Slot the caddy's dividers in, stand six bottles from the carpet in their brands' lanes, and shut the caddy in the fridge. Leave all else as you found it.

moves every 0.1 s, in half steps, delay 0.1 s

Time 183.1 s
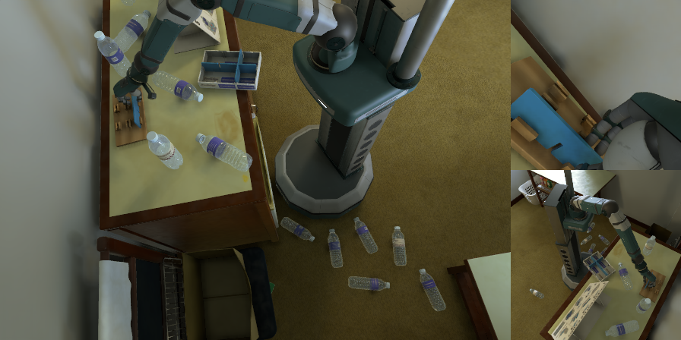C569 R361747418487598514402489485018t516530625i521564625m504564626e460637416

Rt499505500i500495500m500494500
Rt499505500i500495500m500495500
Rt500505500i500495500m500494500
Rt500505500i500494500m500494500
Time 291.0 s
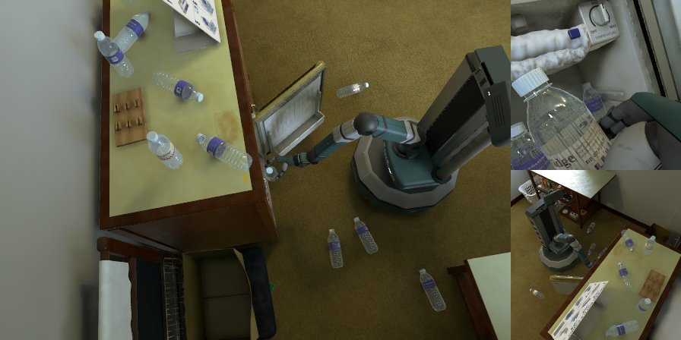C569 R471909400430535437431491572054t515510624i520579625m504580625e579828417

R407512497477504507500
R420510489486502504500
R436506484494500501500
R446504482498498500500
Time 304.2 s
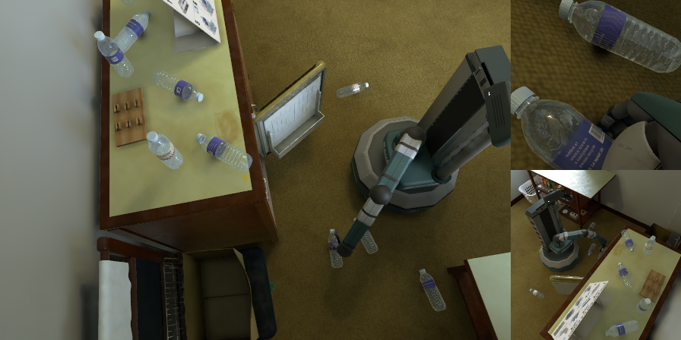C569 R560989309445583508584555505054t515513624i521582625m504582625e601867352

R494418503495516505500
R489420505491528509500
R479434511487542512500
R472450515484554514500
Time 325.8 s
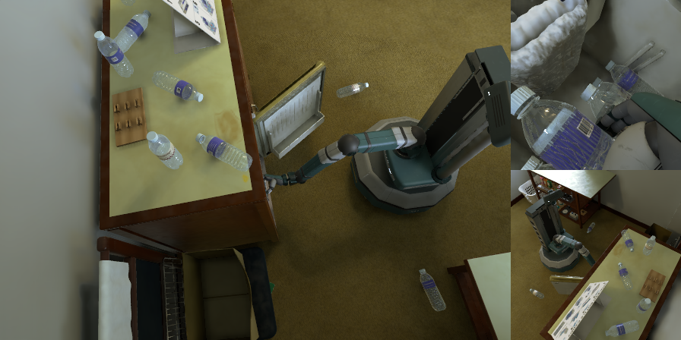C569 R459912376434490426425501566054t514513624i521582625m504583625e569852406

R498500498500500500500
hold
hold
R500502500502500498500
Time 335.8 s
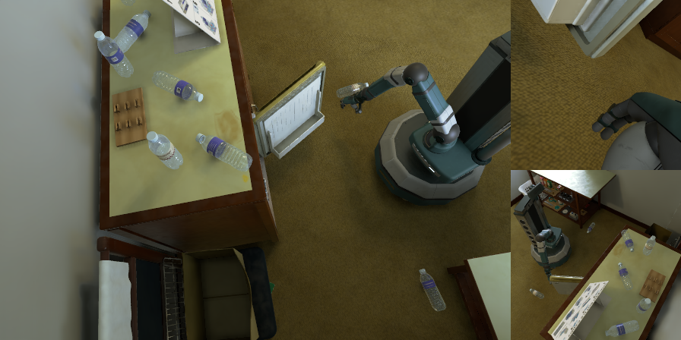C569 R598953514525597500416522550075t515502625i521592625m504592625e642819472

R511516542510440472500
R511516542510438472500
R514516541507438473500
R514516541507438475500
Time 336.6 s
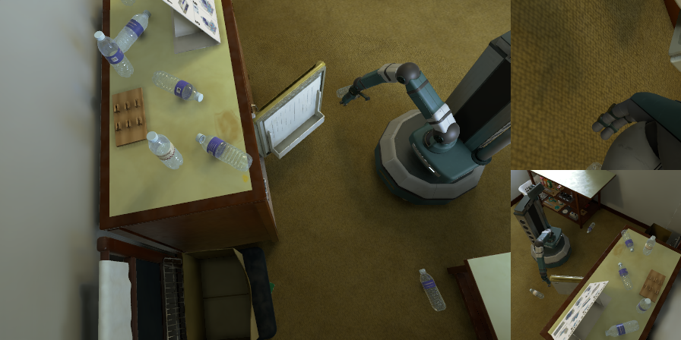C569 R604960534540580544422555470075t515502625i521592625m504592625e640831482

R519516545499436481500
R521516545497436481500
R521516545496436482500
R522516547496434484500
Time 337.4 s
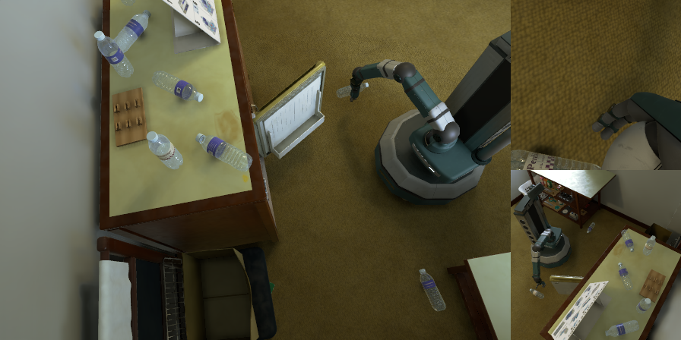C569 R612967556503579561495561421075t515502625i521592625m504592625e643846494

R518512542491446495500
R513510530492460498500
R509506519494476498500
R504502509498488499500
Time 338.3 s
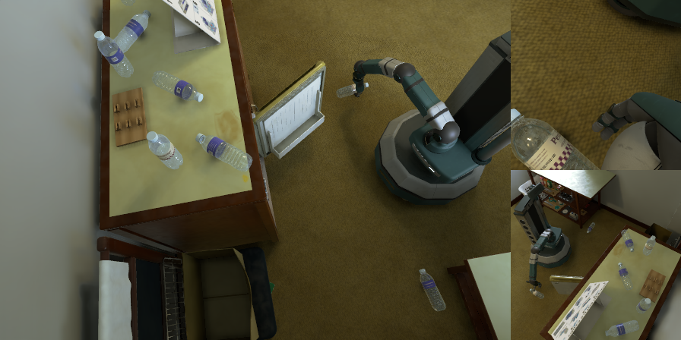C569 R614970563486583554523556420075t515502625i521592625m504592625e646853498

R499530510498502499500
R498542514497502497500
R497550518497502497500
R498554522497502497500
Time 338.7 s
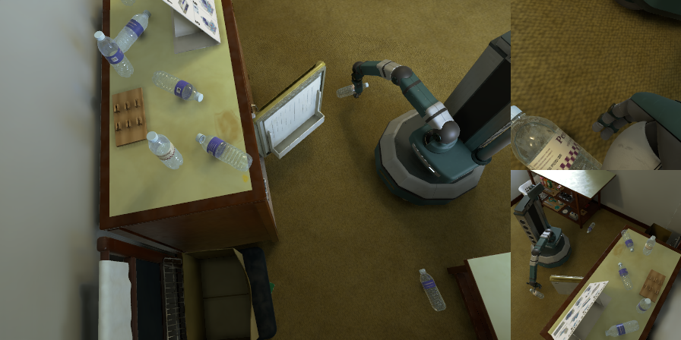C569 R614978566488584552522554419075t515502625i521592625m504592625e645864501

R498552522496502499500
R497546520498502499500
R497538518
R498530516
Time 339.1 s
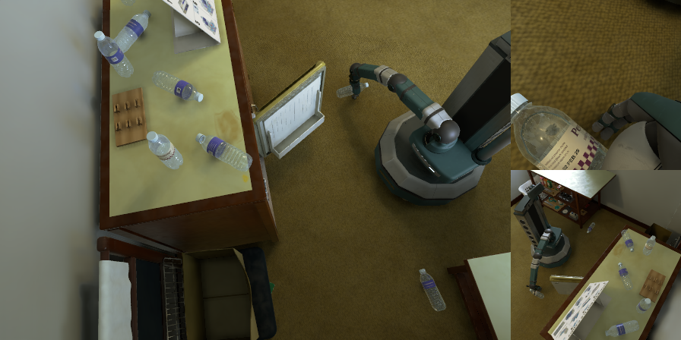C569 R613989570490586551522552417075t515502625i521592625m504592625e645881501

R497520512
R498512508
R499506504
Ri500499500
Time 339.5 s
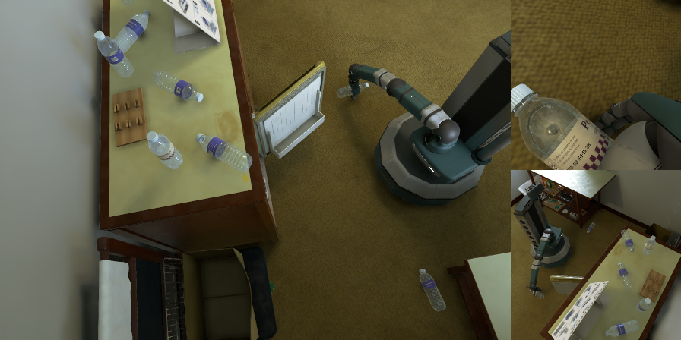C569 R613991572490586551522551417075t515502625i521593625m504592625e646888501

hold
hold
Rt500504500i500494500m500495500
hold
Rt500504500i500494500m500495500
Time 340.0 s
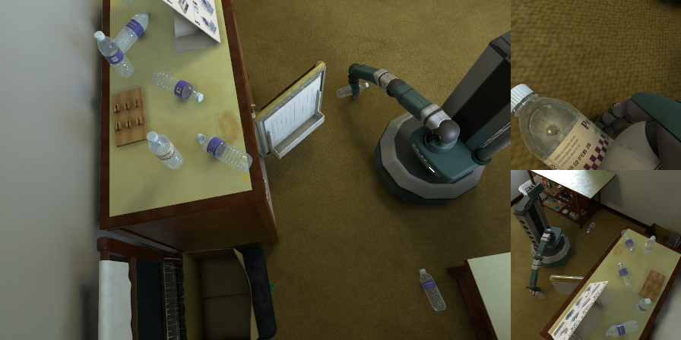C569 R613991572490586550522551417072t515503625i521590625m504590625e646888501

Rt500504500i500494500m500495500
Rt500504500i500494500m500495500
Rt500504500i500494500m500495500
Rt500499500i501500500m500499500
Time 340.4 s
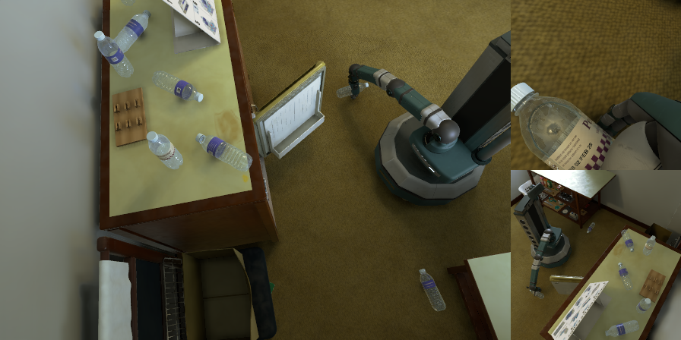C569 R613992572490585551522552417061t515507625i521584625m504584625e646888501

Rt500511500i500493500m500497500
Rt501524497i500485498m500493498
Rt502534494i499478497m500489498
Ri499478497m500488498
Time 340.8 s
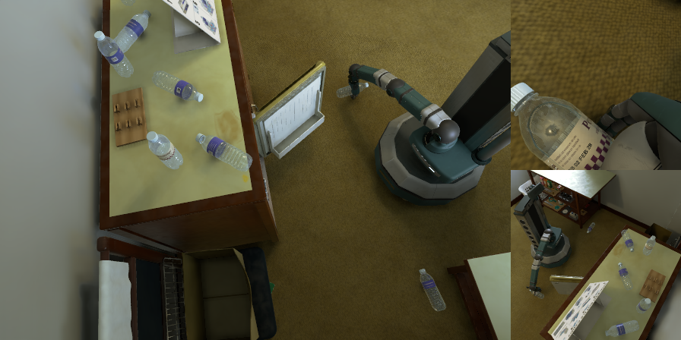C569 R613992572490585551522552417057t515511625i521583625m504583625e646888501

Rt502533493i499475496m500486498
hold
hold
hold
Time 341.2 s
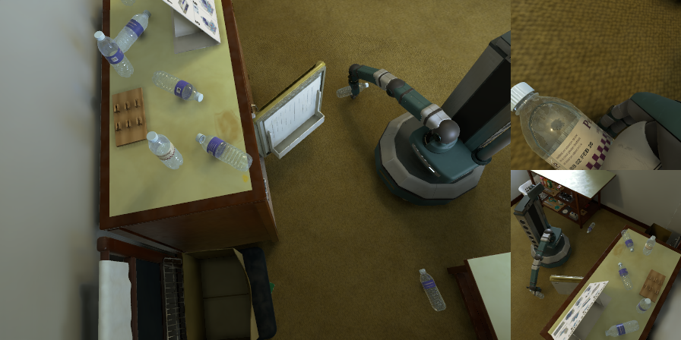C569 R613992572490585551522552417054t515512625i521581625m504582625e646888501

hold
hold
R499498502
hold
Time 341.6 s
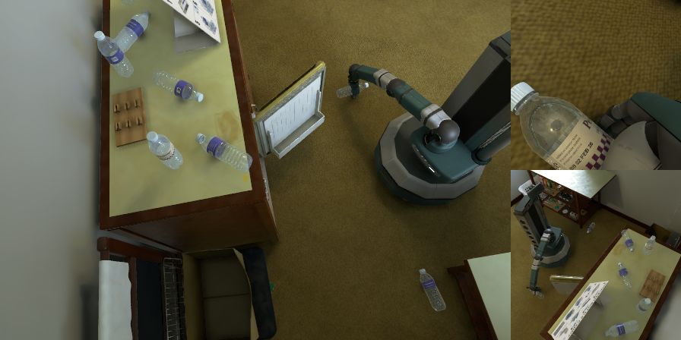C569 R613992572490585551522552417054t515512625i521581625m504582626e646889501

R499496502
hold
hold
R500490500
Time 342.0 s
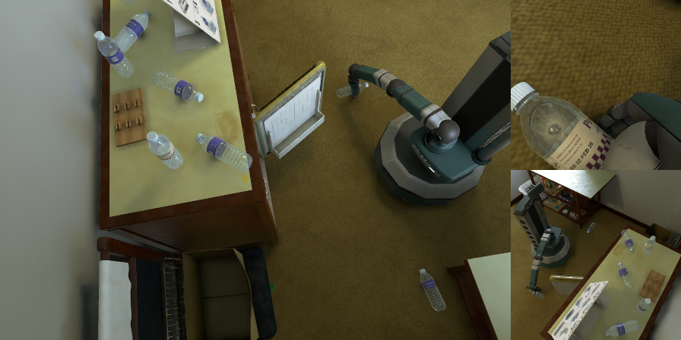C569 R613992572490585551522552417054t515512625i521581625m504582626e646889501

R500476500
R500454500500502500500
R497436495502504501500
R487434480506510502500
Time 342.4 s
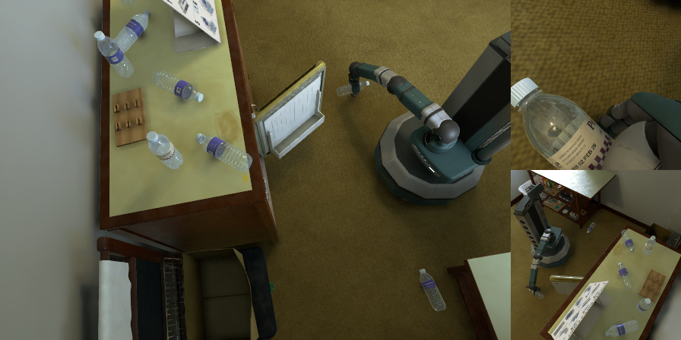C569 R613984572491585552520553417054t515512625i521581625m504582626e645878502

R475444462510518503500
R462468440513526506500
R449490420516530509500
R441504405513532512500
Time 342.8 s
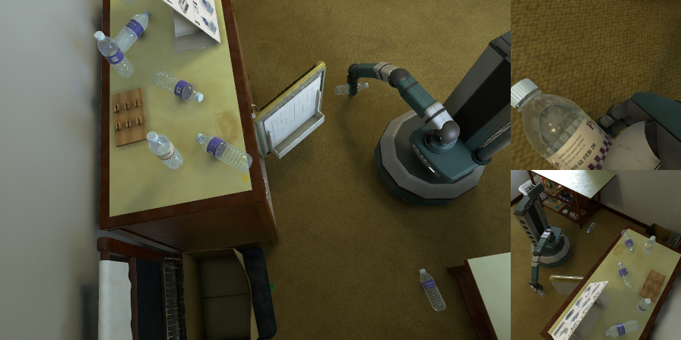C569 R605977560497579561503561421054t515512625i521581625m504582626e640859496

R438506398513532514500
R439506395510532515500
R442506393507532514500
R444504392502534515500
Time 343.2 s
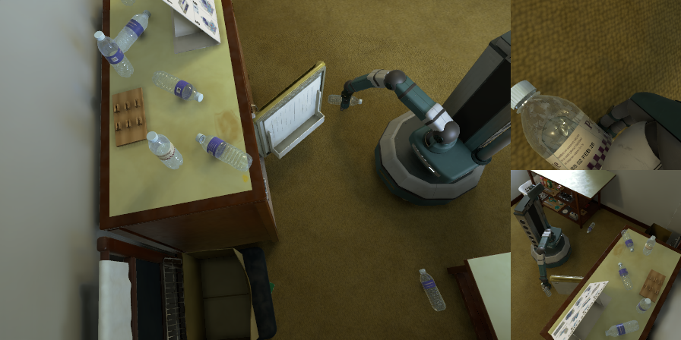C569 R592978538504574567477566429054t515512625i521581625m504582626e631850486

R449500389502536517500
R458498387499540518500
R469494384496542522500
R482486381495546526500
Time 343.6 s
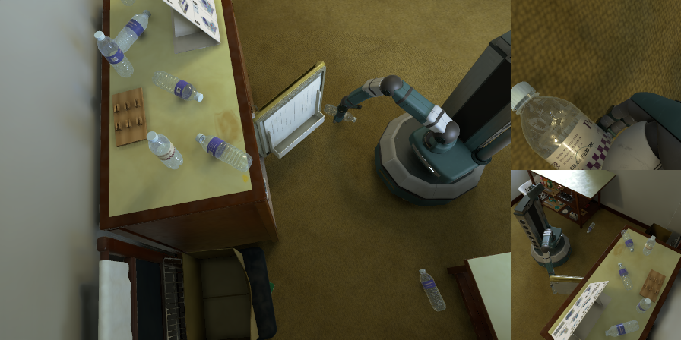C569 R584978514513576564448560440054t515512625i521581625m504582626e624843474

R494476382494548529500
R502464387491550533500
R504452391488550536500
R501440397486546538500
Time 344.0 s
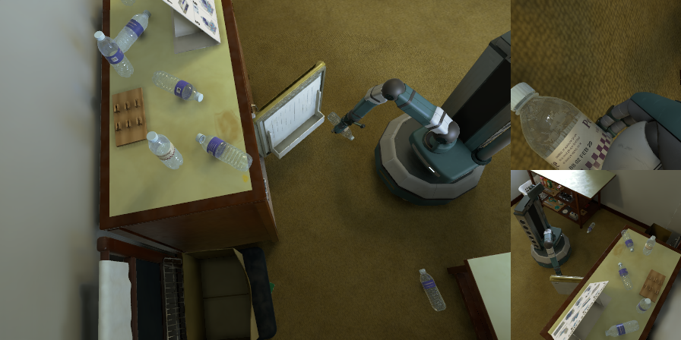C569 R585971489516583553417540462054t516512625i521581625m504582626e623831462

R496432399481542538500
R489426404477540537500
R482426406475536539500
R477430407473532538500
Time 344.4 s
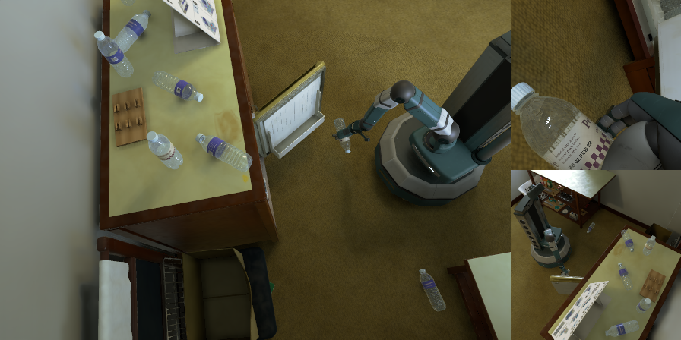C569 R582957468503593536401509486054t516512625i521581625m504582626e628818449

R474434406469528537500
R470438405463526536500
R468440404460522533500
R466444402458520532500
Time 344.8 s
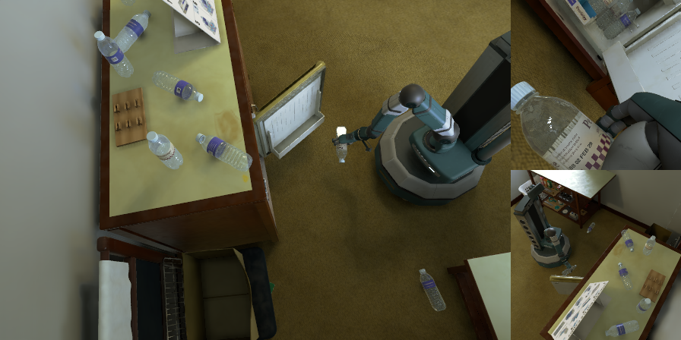C569 R576943447483598512402482507054t516512625i521581625m504581626e633811438

R467448400454518531500
R469452399449518530500
R472454397445516527500
R478458397443512526500
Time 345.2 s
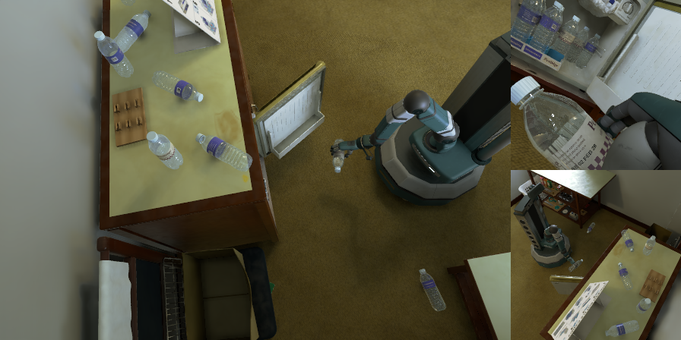C569 R569933425462590481410468530054t516512625i521581625m504581626e634809429

R483462396440510523500
R491468396437506520500
R495472395435504520500
R501478397435500518500
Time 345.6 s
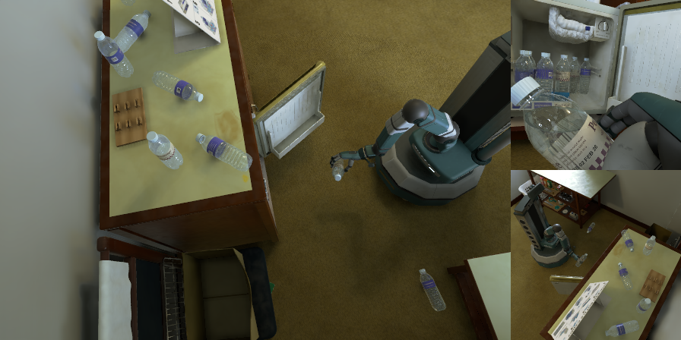C569 R566925401447565446417473549054t515512625i521580625m503581626e630813419

R504484400435496518500
R510488403435492518500
R513494406436490516500
R512498416441488513500
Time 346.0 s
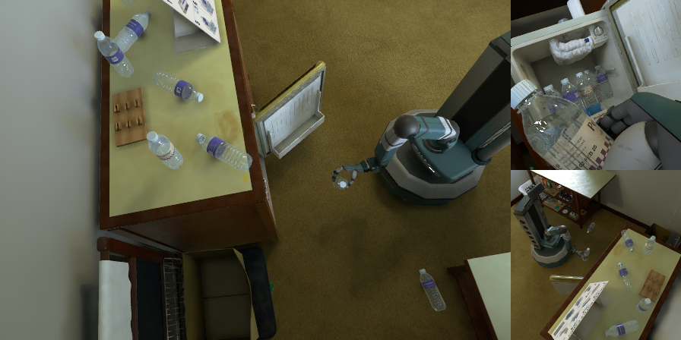C569 R567921379444526421417489555054t514512624i521580625m503581626e622825407

R511500428447486511500
R510502449461490508500
R509502467476492506500
R504500485489496503500
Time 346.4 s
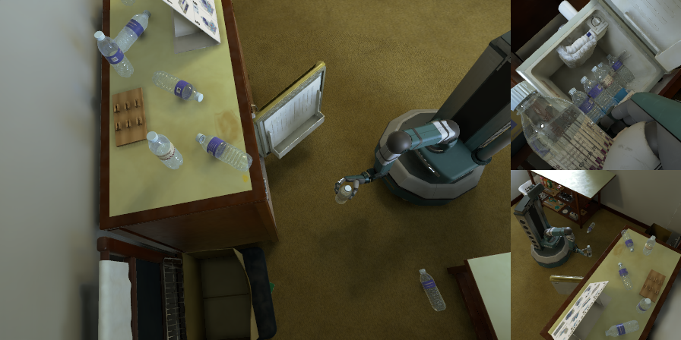C569 R570920368450498413413500550054t513512624i521580625m503581626e618836398

hold
Rt506533493m501487497
hold
B500500499
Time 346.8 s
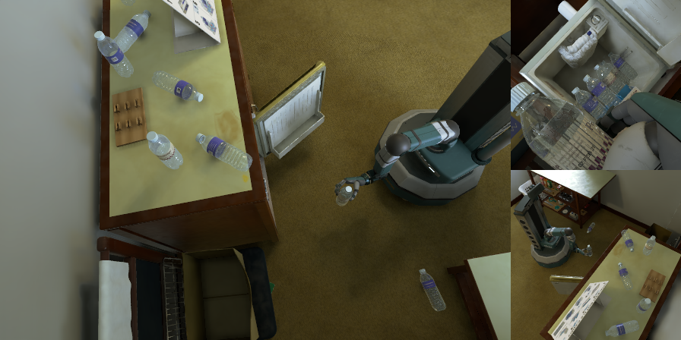C569 R570920367451496413413500549054t514512624i521580625m504581626e618837397

B506500491
B516500476
B527499464
R500498500 B536499456
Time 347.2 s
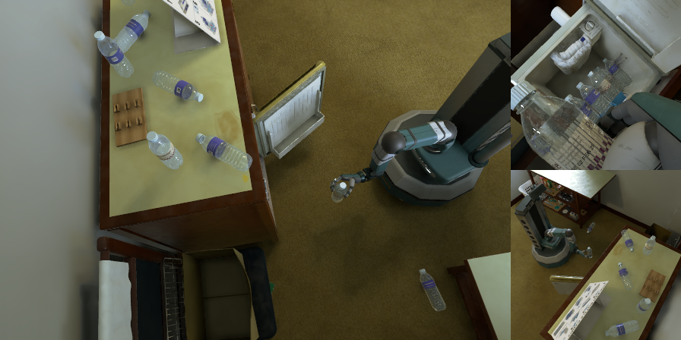C569 R559920376444496417417500556054t515512624i521580625m504581626e609837402

B542499448
R500498502 B545498441
B545498438
B543499442
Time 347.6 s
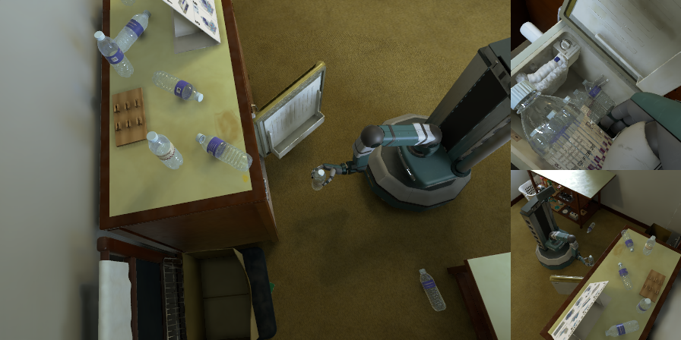C569 R532920396429496429429500571054t515512624i521580625m504581626e587837412

B536499451
R500498500 B527500462
B516500478
hold
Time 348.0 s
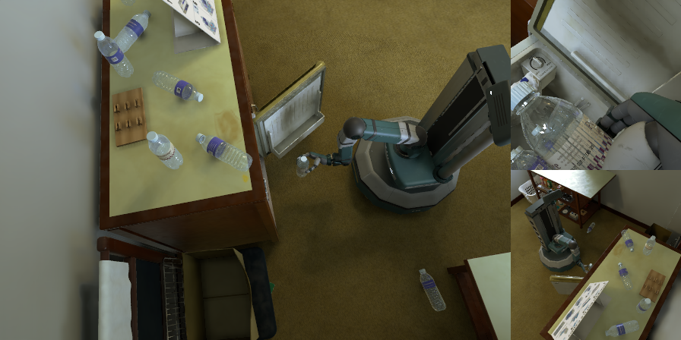C569 R517920411422496438438500578054t515512624i521580625m504581626e573837421

R500496498
hold
R500498500
hold
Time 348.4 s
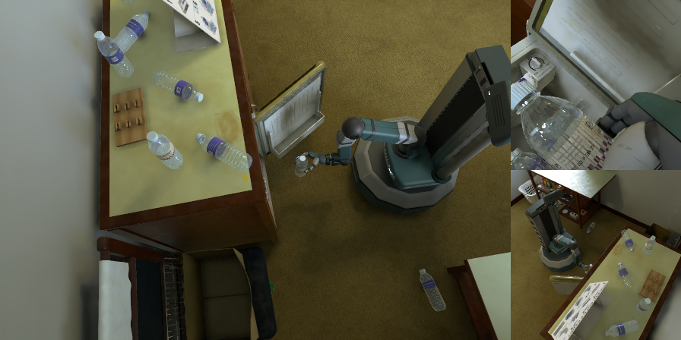C569 R517920411422496438438500578054t515512624i521580625m504581626e573837421

hold
hold
hold
hold
